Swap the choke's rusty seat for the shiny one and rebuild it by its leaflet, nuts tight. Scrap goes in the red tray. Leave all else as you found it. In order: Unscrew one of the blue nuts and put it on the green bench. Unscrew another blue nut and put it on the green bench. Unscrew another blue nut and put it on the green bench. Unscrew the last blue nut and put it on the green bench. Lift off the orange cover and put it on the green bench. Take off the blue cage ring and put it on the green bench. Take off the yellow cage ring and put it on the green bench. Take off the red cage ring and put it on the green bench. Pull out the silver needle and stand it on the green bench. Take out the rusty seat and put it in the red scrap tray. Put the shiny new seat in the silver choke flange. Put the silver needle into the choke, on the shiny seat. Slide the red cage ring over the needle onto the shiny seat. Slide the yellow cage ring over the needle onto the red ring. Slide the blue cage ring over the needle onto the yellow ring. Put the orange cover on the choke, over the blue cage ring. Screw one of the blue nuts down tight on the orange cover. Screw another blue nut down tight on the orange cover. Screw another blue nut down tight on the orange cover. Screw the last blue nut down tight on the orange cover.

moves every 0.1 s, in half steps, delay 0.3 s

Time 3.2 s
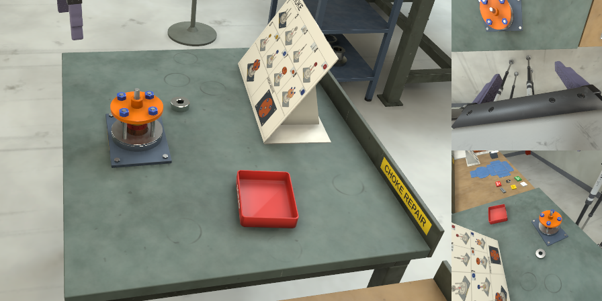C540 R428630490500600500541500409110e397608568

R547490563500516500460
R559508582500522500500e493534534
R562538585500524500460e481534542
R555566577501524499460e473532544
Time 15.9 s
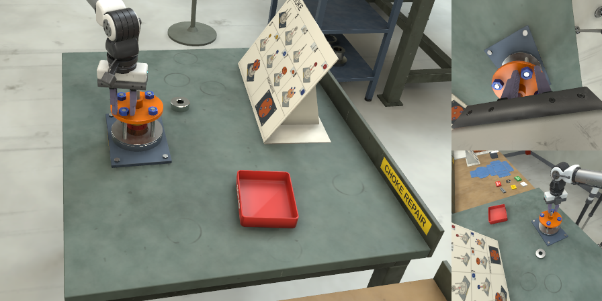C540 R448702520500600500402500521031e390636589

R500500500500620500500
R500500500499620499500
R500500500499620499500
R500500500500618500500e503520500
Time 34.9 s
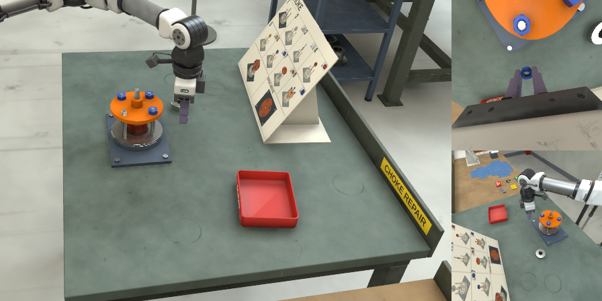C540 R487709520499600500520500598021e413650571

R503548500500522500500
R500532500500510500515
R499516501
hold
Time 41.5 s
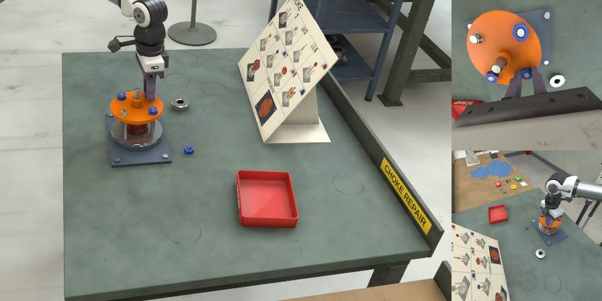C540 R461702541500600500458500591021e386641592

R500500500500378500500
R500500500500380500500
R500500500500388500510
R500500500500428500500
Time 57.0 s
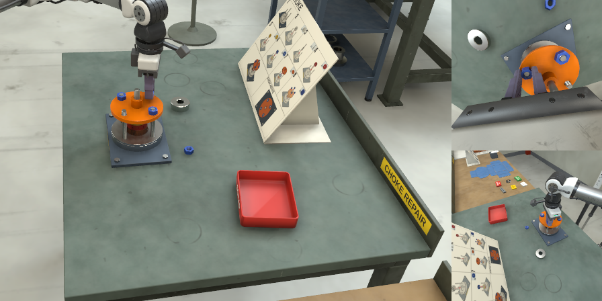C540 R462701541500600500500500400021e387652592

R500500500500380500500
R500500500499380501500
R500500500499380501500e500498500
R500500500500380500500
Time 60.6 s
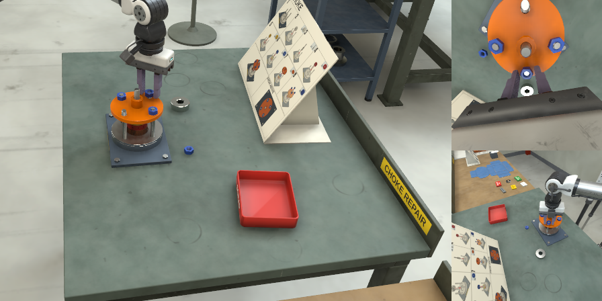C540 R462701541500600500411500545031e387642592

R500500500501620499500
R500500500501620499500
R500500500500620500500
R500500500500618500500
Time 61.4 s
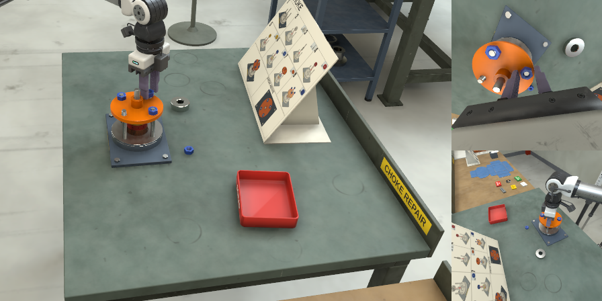C540 R461701541500600500568500574031e387647593

R500500500500620500500
R500500500500620500500
R500500500500618500500
R500500500500618500500
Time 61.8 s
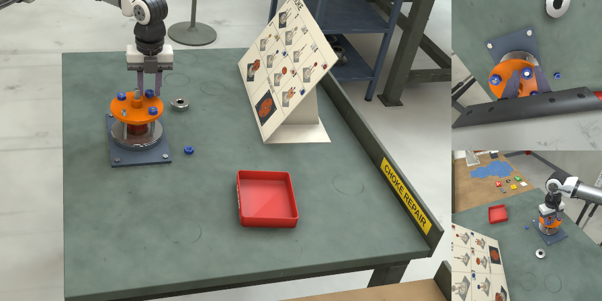C540 R461701541500600500600500506031e387650593

R500500500500620500500
R500500500500620500500e500510500
R500500500501612499469
R500500500500570500500
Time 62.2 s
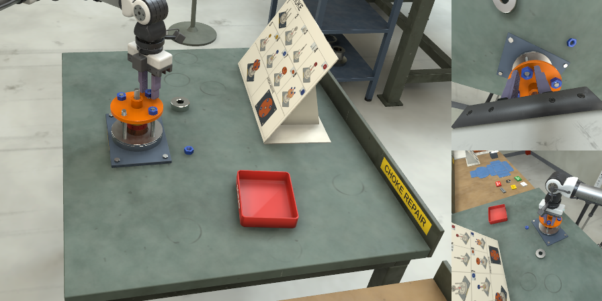C540 R461701541500600500561500420031e387651593

R500498500500526500500
hold
R500502500500500500500
hold
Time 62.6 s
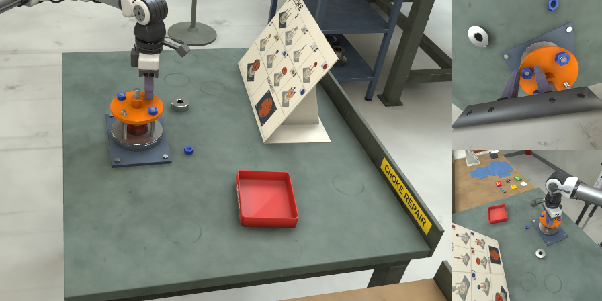C540 R461701541500600500501500400022e387652592

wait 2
R500500500500452500500
R500500500500404500500
R500500500500382500500
R500500500500380500500
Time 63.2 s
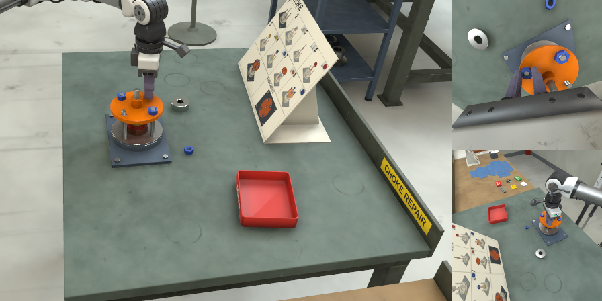C540 R461701541500600500500500400021e387652592

R500500500500380500500
R500500500500380500500
R500500500500382500500e501496499
R500500500500382500500
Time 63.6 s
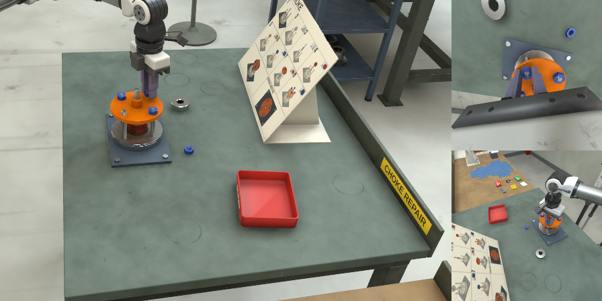C540 R461701541500600500578500437021e387649592

R500500500500380500500
R500500500500380500500
R500500500500380500500
R500500500500380500500
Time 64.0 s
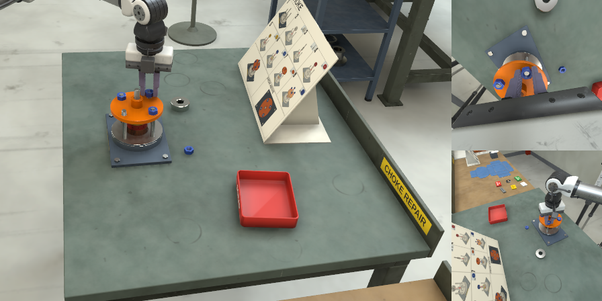C540 R461701541500600500598500518021e387647592

R500500500500380500500
R500500500500380500500
R500500500500382500500
R500500500500382500500
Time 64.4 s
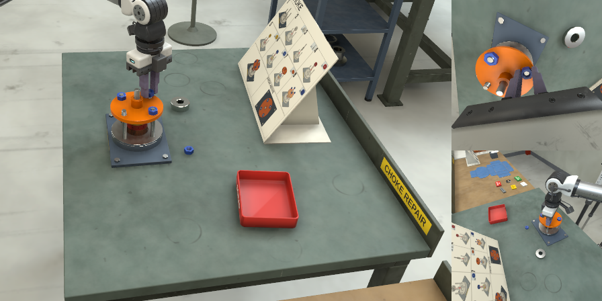C540 R461701541500600500558500581021e387645592

R500500500499380499500e497492500
R500500500500380500500
R500500500500380500500
R500500500500380500500
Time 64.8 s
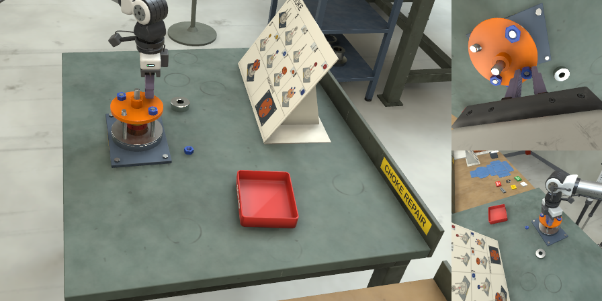C540 R461700541500600500465500594021e386641592

R500498500500380500500
R500498500500382500500
R500496500500382500500
R500496500500388500500
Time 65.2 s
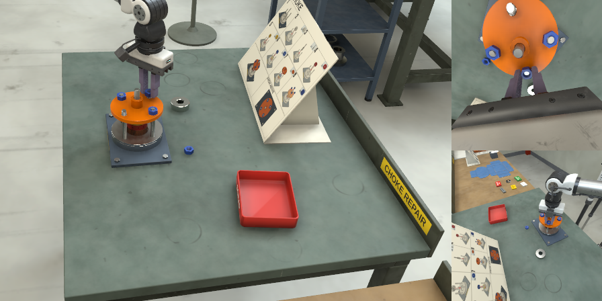C540 R461700541500600500410500543021e386638591

R500498500500428500500
hold
R500500500500496500500
hold
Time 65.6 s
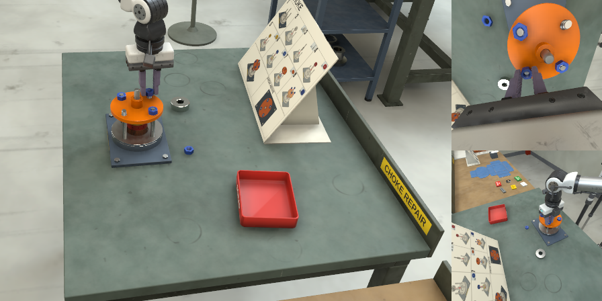C540 R461700541500600501411500454021e386631589

hold
R500476500500508500500
R502450496500520500500
R501432480500550500500
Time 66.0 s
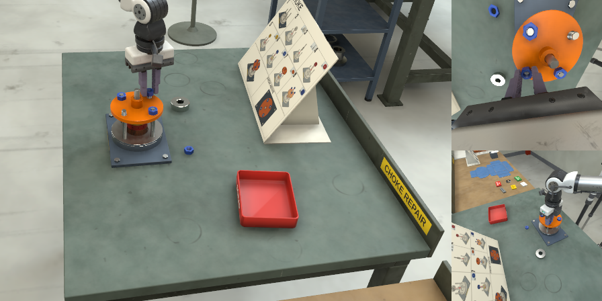C540 R461700541500600501414500450021e386631589

R503430462500580500500e516494488
R505450441500598500500
R507474428500604500500
R508494420500608500500
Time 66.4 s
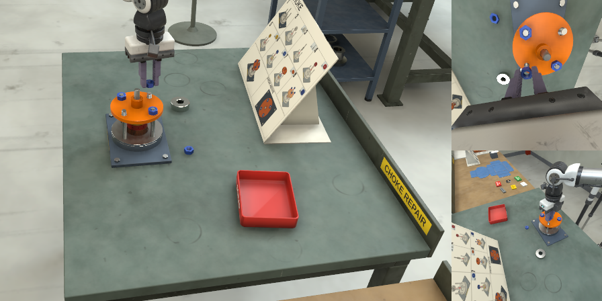C540 R462691539500600500406500466021e385628588

R506504418500608500500
R505514420500606500500
R505522425500606500500
R506532429499606499500
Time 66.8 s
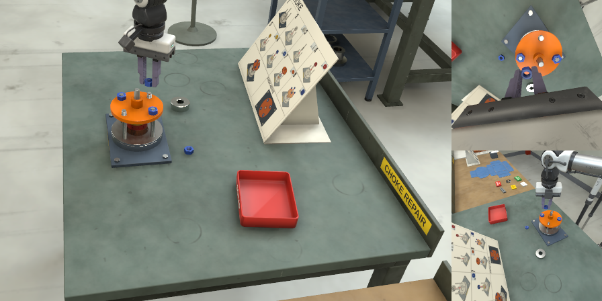C540 R463684523500600500412500548021e397631582

R506542432499606499500e545546472
R504554436500606500500
R505566441500606500500
R505582449500604500500
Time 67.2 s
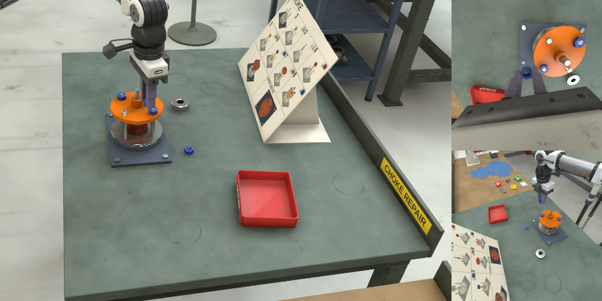C540 R464690507500600500471500596021e407638576

R503596459499602499500
R501602469499590499500
R501596480500576500500
R499580490500556500500
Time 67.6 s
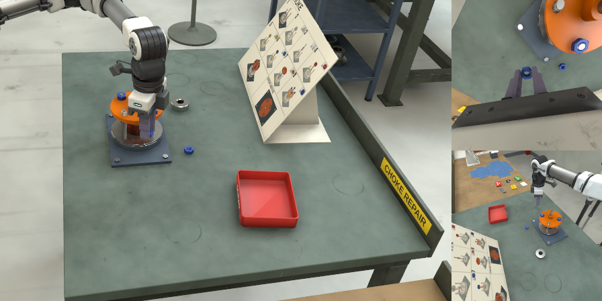C540 R465705495500600500546500589021e414649570

R499564496499538499500
R500544500499522499500
R500528500500510500515
R500514500
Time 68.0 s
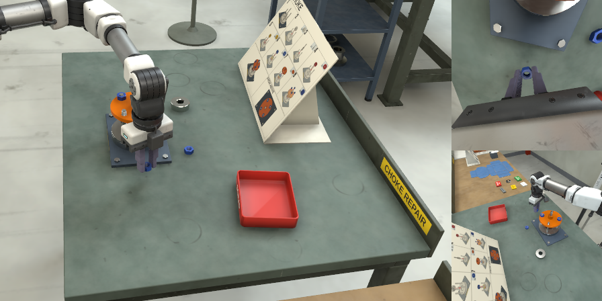C540 R465722492500600500581500558021e416657568

hold
R500504500
hold
hold
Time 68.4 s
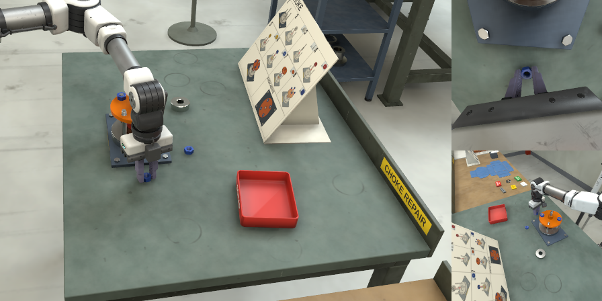C540 R465729492500600500587500549021e416660567

hold
hold
R500474500500510500500
R501442501500524500500
R501410507500546500497
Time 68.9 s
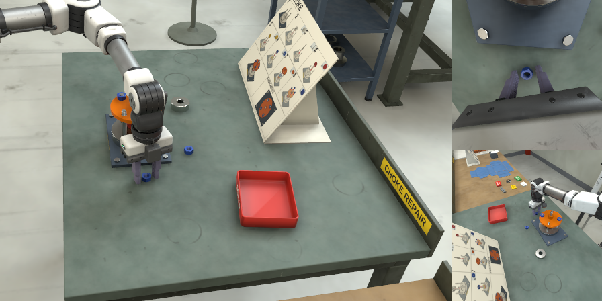C540 R465729491500600500587500549036e416660567

R501390516500568500500e490456512
R500384527500588500500
R500390538500602500500
R501410554500610500500
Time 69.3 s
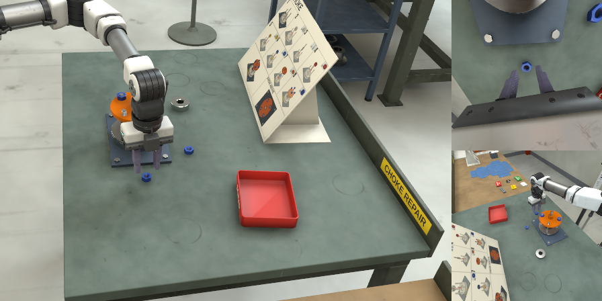C540 R465719492500600500594500533036e415654568

R502430564500614500500
R501454572501614499500
R501472578503612500500
R501488578503608500500
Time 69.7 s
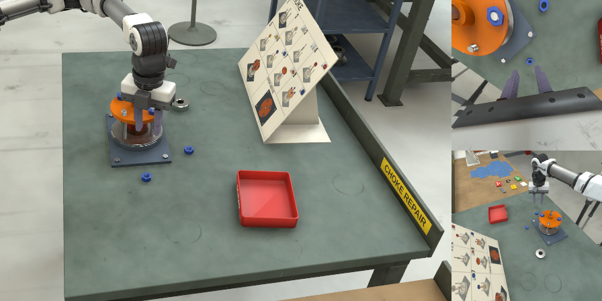C540 R465696500500600499593500463033e411646573

R501502572500598500500e462496532
R501514554500574500500e466490525
R500516533500550500500e482498513
R501512513501526501500e493506507
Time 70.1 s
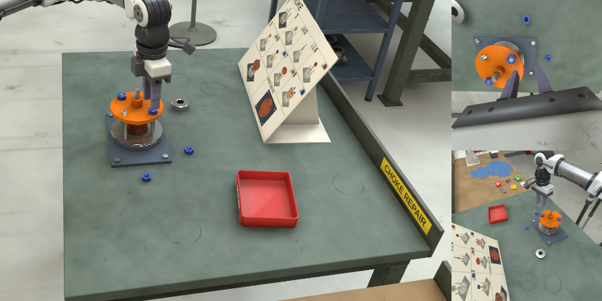C540 R465689517500600500529500404033e401645582

Re503508500
hold
hold
hold
